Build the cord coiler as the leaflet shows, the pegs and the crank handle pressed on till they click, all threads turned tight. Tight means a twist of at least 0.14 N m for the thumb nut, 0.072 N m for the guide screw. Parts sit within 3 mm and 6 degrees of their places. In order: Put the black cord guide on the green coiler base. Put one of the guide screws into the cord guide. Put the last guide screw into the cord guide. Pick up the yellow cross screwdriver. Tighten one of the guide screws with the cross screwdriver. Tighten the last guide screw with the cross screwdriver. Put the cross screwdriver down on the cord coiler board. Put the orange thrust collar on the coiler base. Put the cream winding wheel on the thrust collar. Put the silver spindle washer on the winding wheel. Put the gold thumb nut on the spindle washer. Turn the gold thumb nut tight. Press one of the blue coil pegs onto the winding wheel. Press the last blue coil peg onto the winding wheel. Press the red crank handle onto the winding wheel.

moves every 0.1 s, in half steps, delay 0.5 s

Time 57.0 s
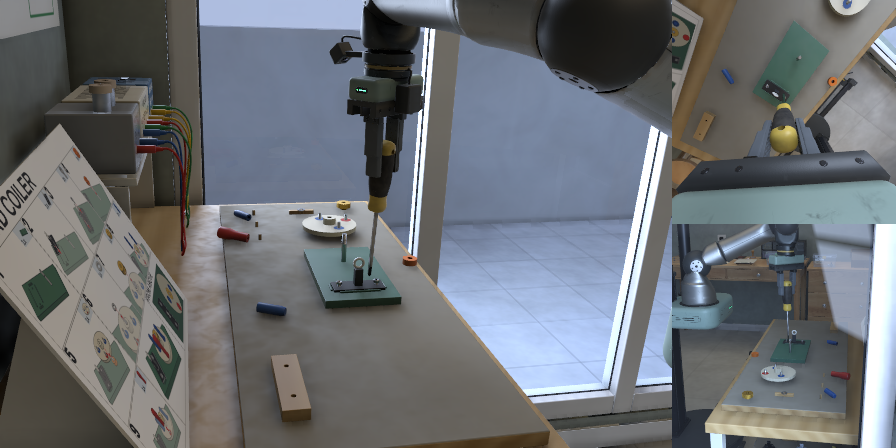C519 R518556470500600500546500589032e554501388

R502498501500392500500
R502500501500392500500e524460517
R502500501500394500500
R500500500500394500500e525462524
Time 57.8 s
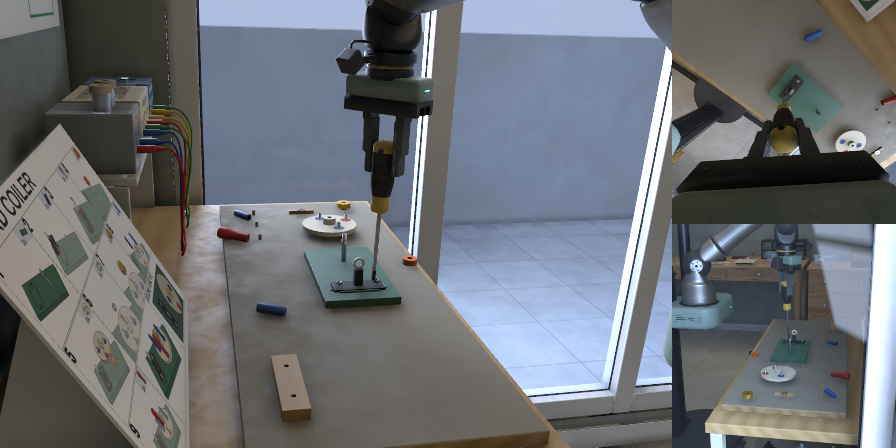C519 R518556470500600500408500538032e564483393

R499498502500392500500
R500498500500394500500
R500498500500394500500e521476531
R499500502500394500500
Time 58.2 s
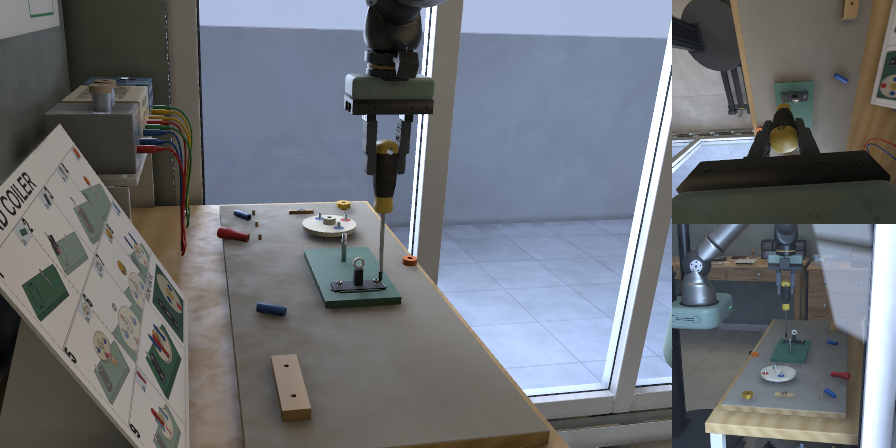C519 R518556470500600500409500458032e570475400

R497500501500394500500
R500498500500394500500e519484530
R501500498500394500500
R498500499500394500500
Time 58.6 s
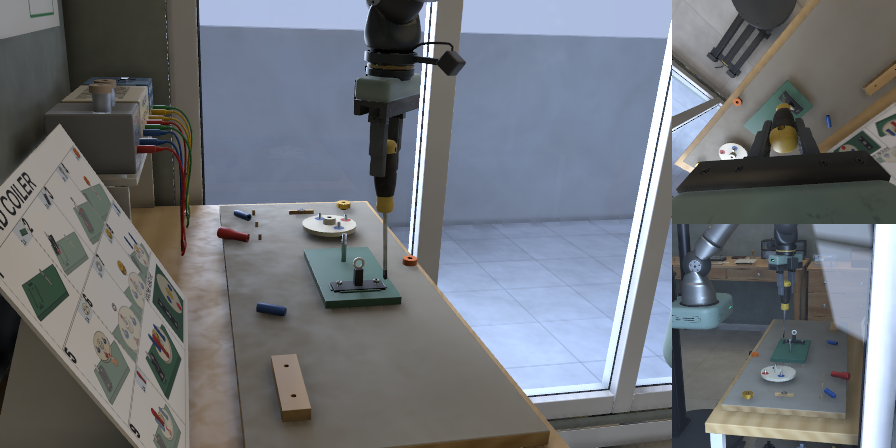C519 R518556471500600500470500404032e576468407

R499498502500394500500
R500500500500392500500e513490524
R501500498500392500500
R499500497500394500500
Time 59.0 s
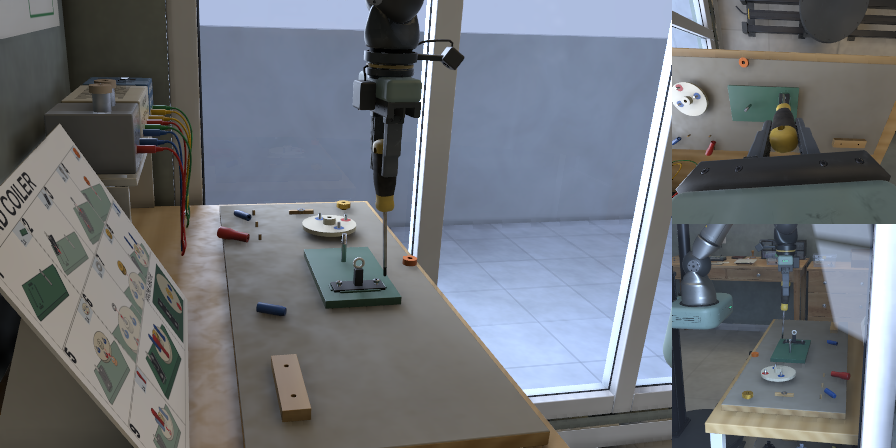C519 R518556471500600500550500414032e580464414

R498498499500394500500
R500500500500402500500
R500502500499440502500
R500506500499480502500e499502497
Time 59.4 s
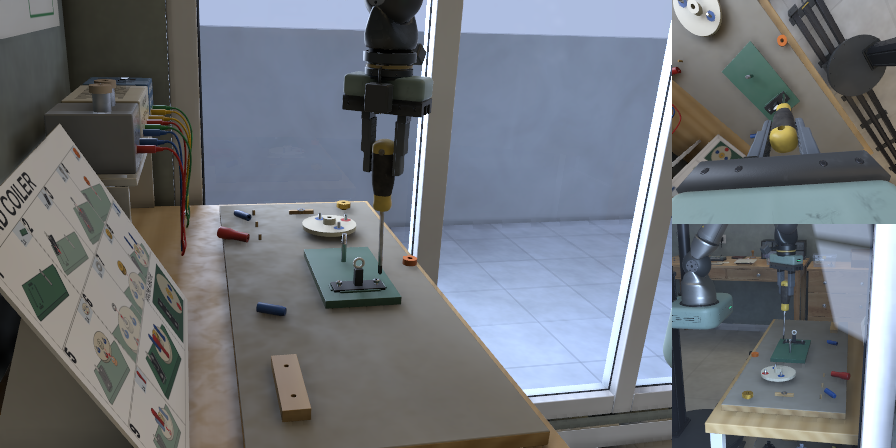C519 R518556471500600500598500479032e584462420

R501508498
R501508498
R501504503500500500500
hold
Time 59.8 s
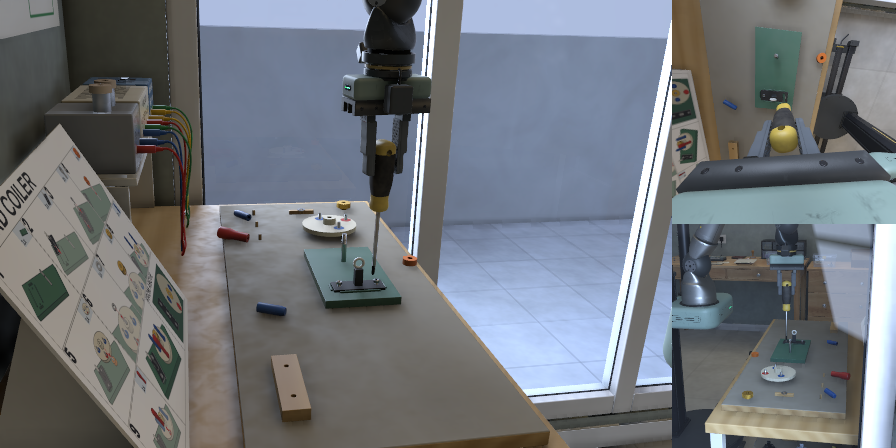C519 R518556471500600500590500545032e586461425

hold
hold
R500500500500546500500
R500500500500592500500
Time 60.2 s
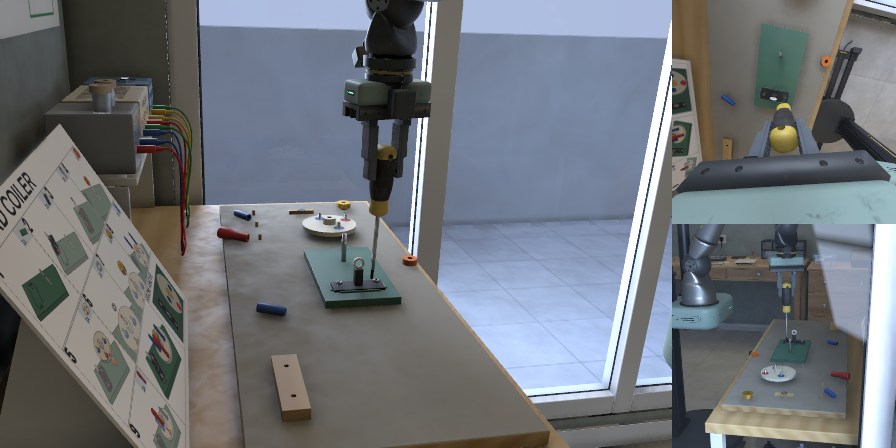C519 R518558471500600500589500546032e586461424

R500500500501606498500
R499500502501608498500e482510472
R500500500500608500500
R501500498500606500500
R502500501500606500500e481514470
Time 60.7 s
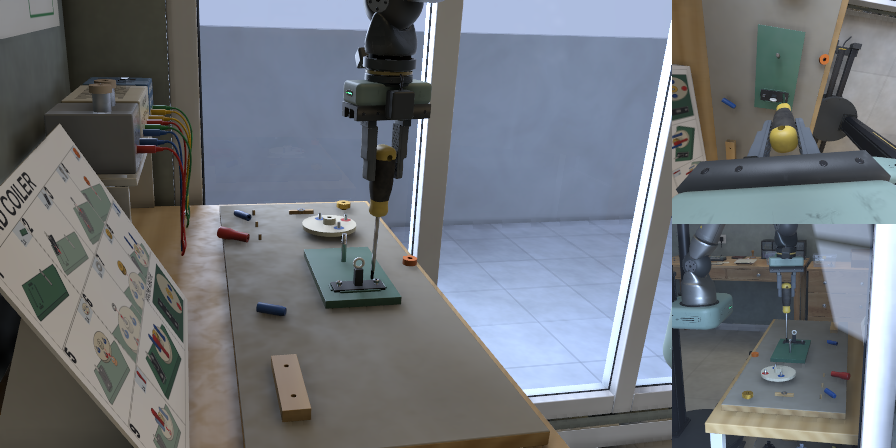C519 R518558471499600500598501522032e585462422

R500500500500608500500
R500500500500608500500
R502498501500606500500e479518469
R502500501500606500500
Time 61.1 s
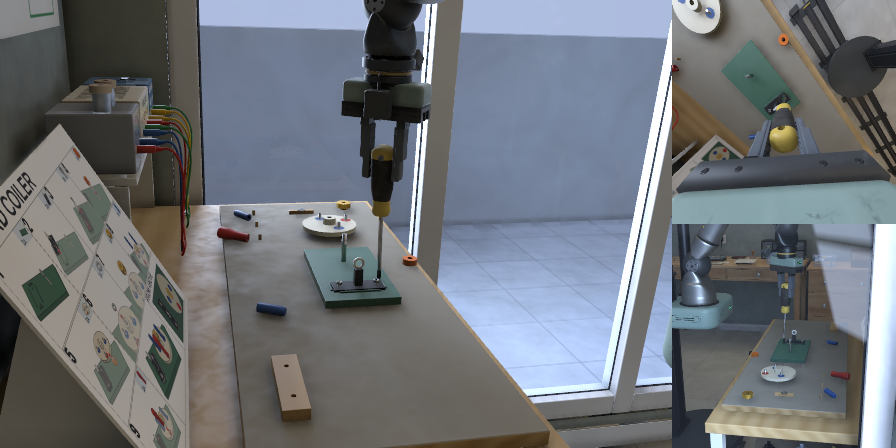C519 R518558471500600500582500443032e581464417

R501500498500608500500
R500500500500608500500e474528465
R500500500500608500500
R501500498500608500500
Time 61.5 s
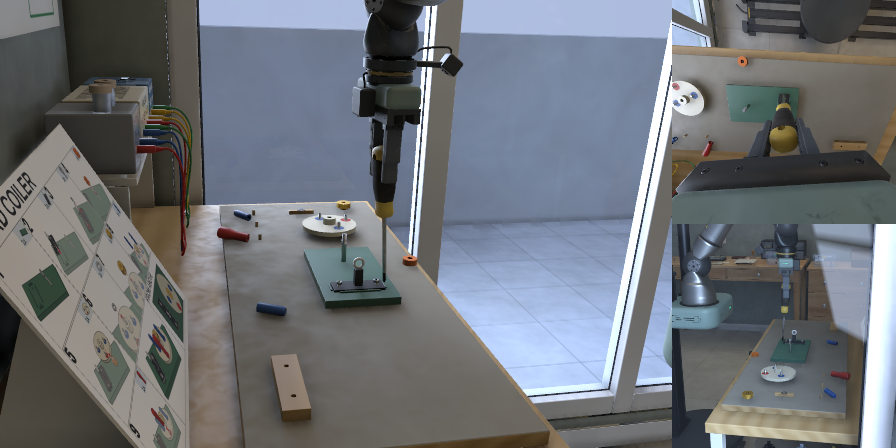C519 R518558471500600500512500401032e577467410

R503500499500606500500e473534469
R500500500500606500500
R498500499500608500500e472540471
R500500500500608500500
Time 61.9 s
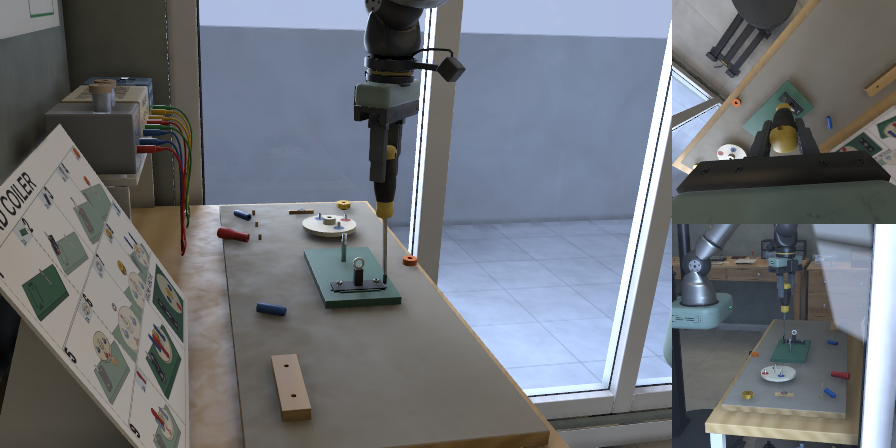C519 R518558471500600500435500424032e572473402

R499502497500606500500
R500500500500606500500e474542478
R500500500500608500500
R498500499500608500500e476542483
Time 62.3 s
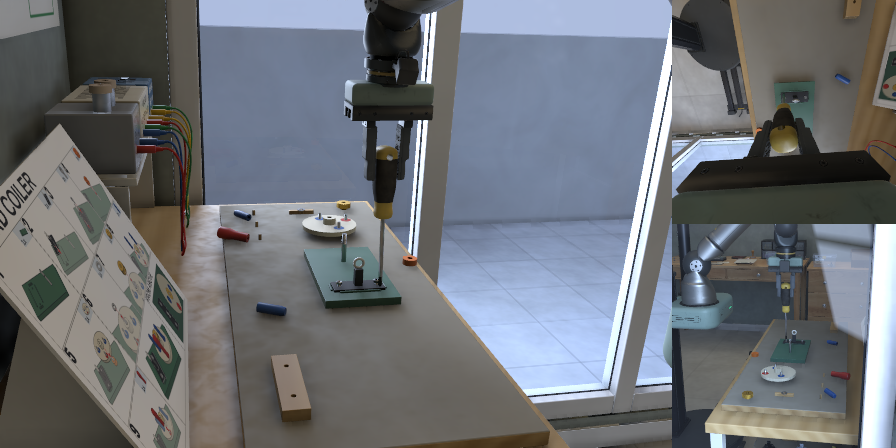C519 R518558470500600500400500498032e566481395

R500500500500608500500
R497500501500608500500e479542488
R499500502500608500500
R499500502500608500500e482540491
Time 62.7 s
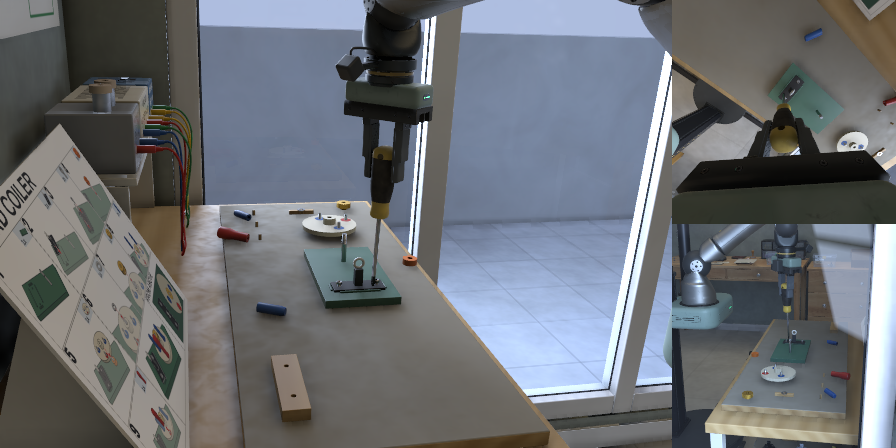C519 R518558470500600500431500573032e560490390

R499500502500606500500
R500500500500606500500e483538494
R502500501500600500500
R500500500500562500500
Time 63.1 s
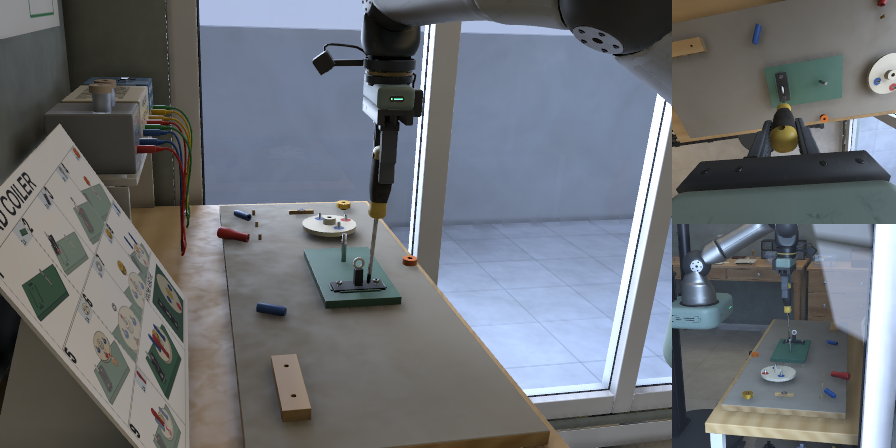C519 R518558470500600500508500600032e555499388

hold
R500500500500502500500
hold
R500498500
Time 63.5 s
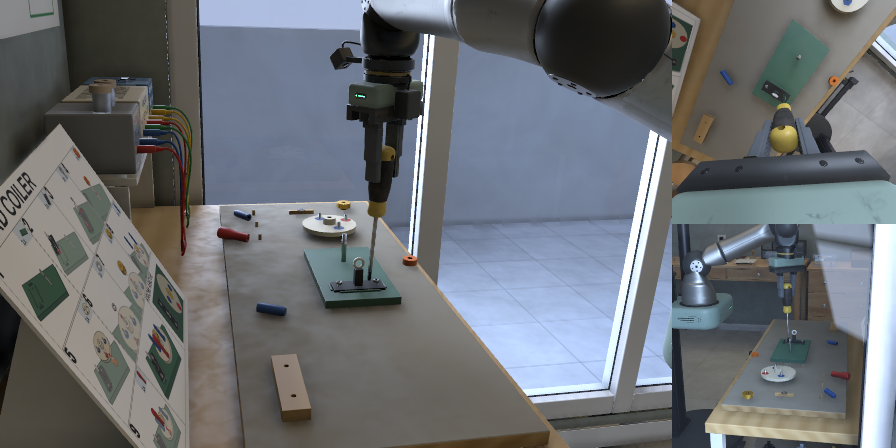C519 R518558470500600500579500562032e552507387

R500492500500496500500
R500488500500482500500
R500492500500446500500e508482501
R500498500500412500500e512474502
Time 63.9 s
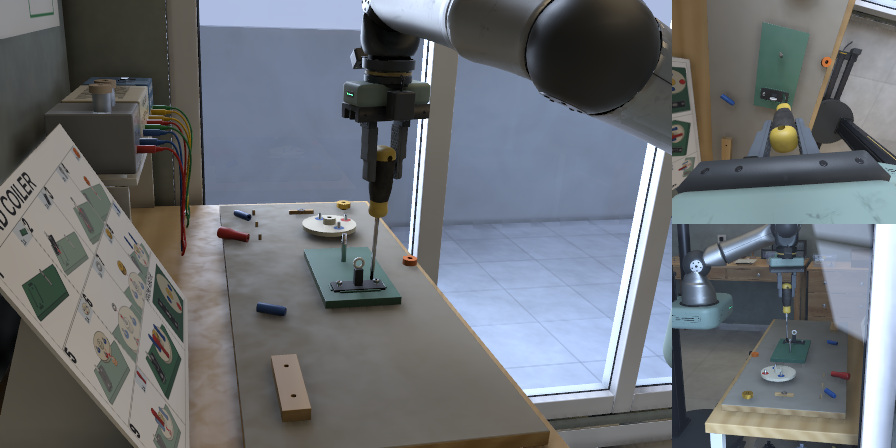C519 R518558470500600500588500547032e551508387

R501500498500396500500
R503498499500394500500e518462504
R503498499500394500500
R500500500500392500500e521462507
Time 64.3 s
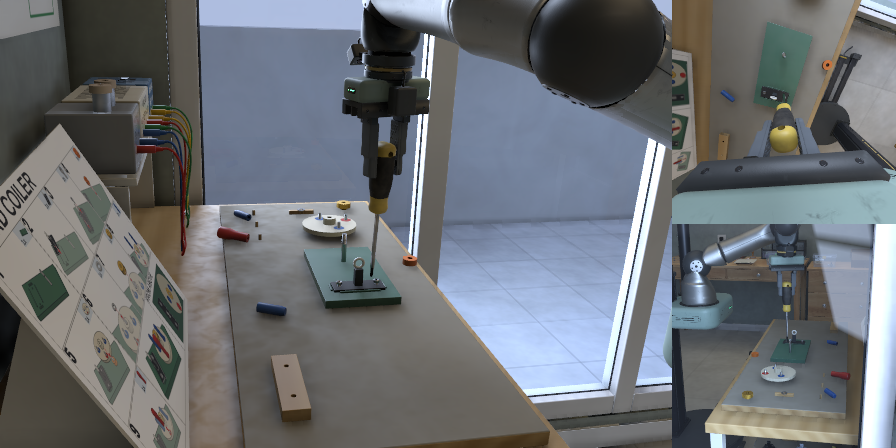C519 R518557470500600500577500564032e552505387

R500498500500392500500
R500498500500394500500e521462512
R502498501499394502500
R502500501500394500500e524460517
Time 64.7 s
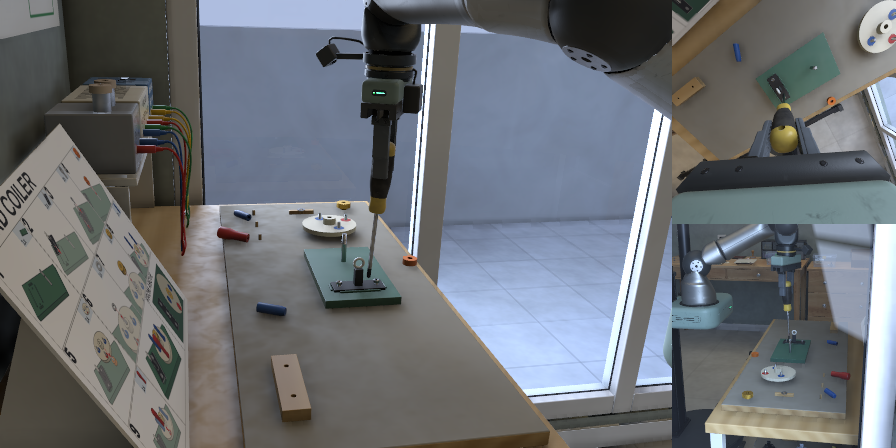C519 R518557470500600500507500600032e556497388

R502500501500394500500
R500500500500394500500e525462524
R502498501500394500500
R500498500500392500500e525464526
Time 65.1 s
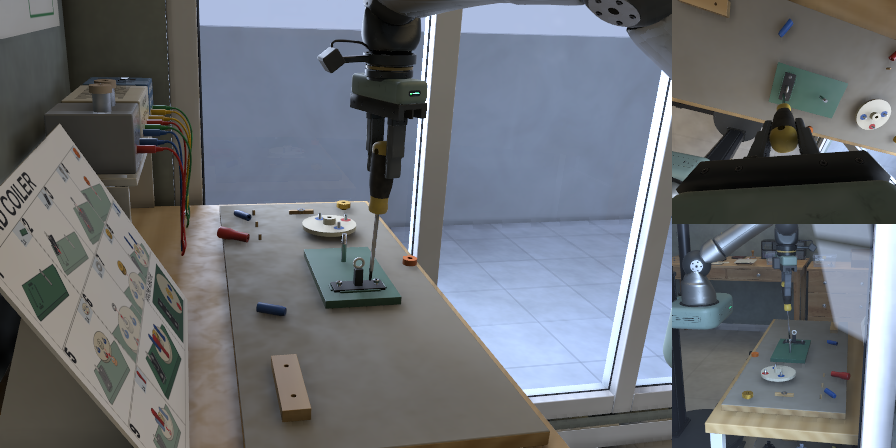C519 R518557470500600500431500572032e561488391

R499498502500392500500
R499500502500394500500
R500500500500394500500e525470532
R500498500500394500500
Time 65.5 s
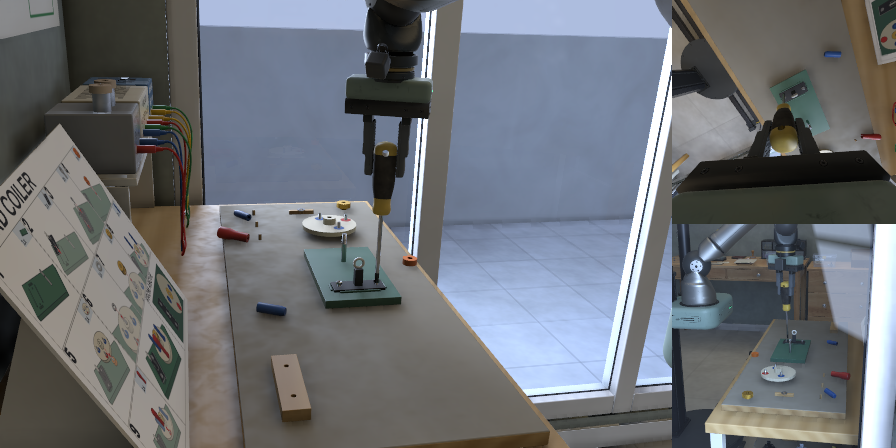C519 R518557470500600500400500498032e567479396

R498498499500394500500
R499498502500394500500e521480531
R499500502500394500500
R498500499500394500500
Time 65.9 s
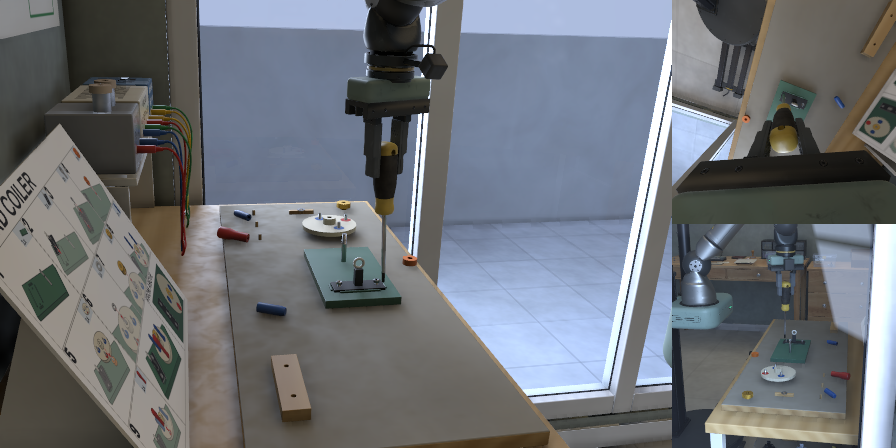C519 R518557471500600500434500425032e573472403

R500498500500394500500e518484528
R498500499500394500500
R498500499500394500500
R500498500500394500500
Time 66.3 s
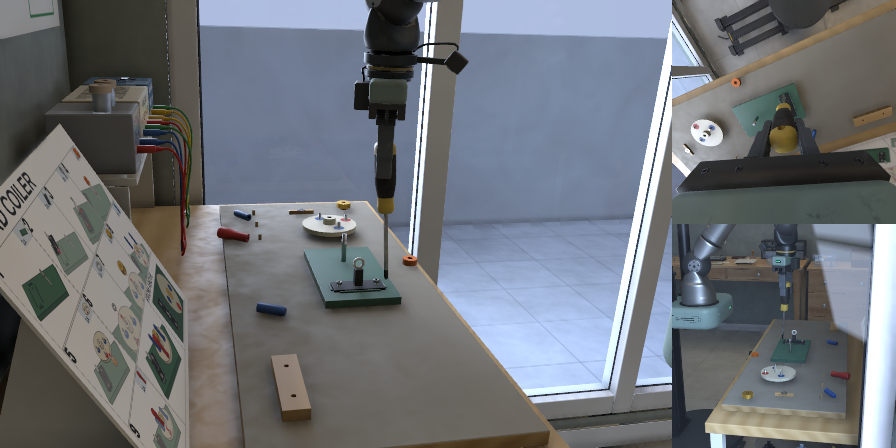C519 R518557471500600500511500401032e578467411

R501498498500392500500e513490522
R501500498500392500500
R499500497500394500500
R500500500499402502500
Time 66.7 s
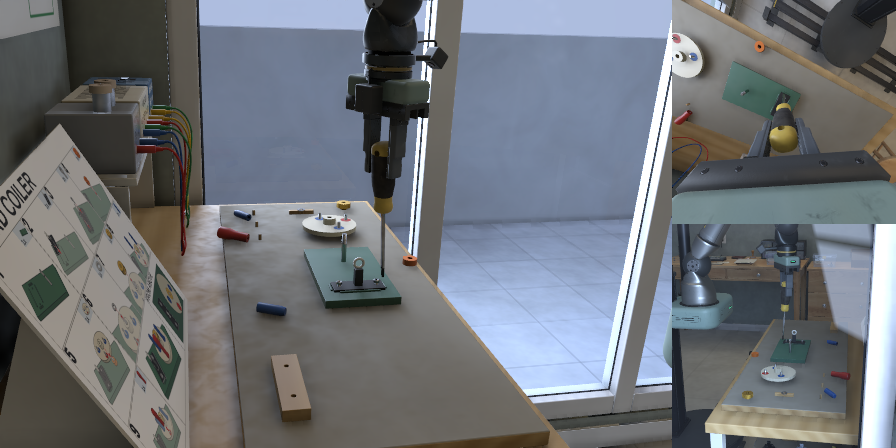C519 R518557471500600500581500441032e582463417

R500502500499440502500
R500506500500480500500
R500508500
R500508500
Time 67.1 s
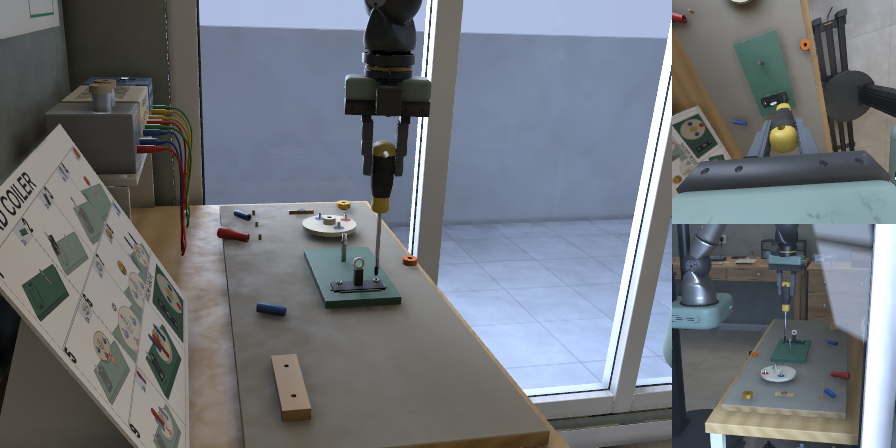C519 R518557470500600500598500520032e585461423

R500504500500500500500
hold
hold
hold
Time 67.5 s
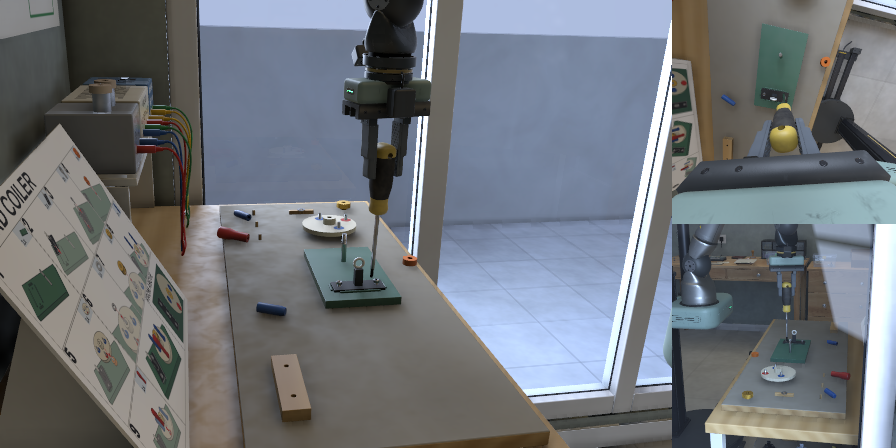C519 R518558471500600500589500546032e586461425

R500500500500546500500e493504485
R500500500500592500500
R500500500500606500500
R501500503500608500500e484510473
R502500501500608500500
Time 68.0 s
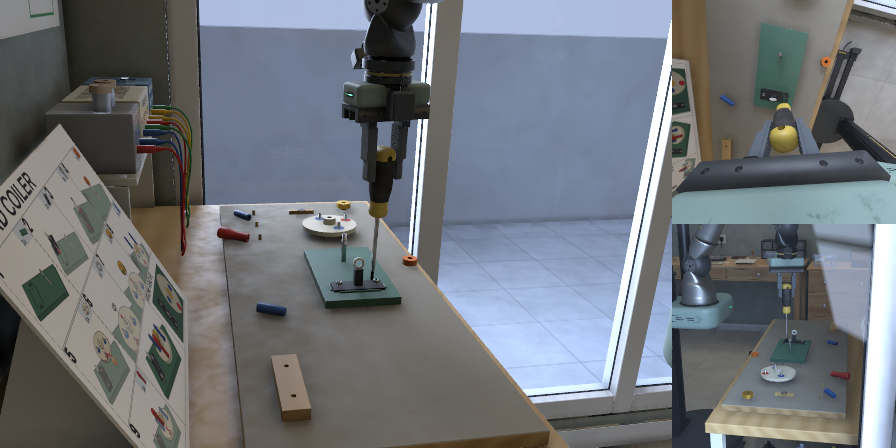C519 R518558471500600500589500546032e586461425

R500502500500606500500
R501502503500608500500
R502502501499608497500e478518467
R503502499499606497500
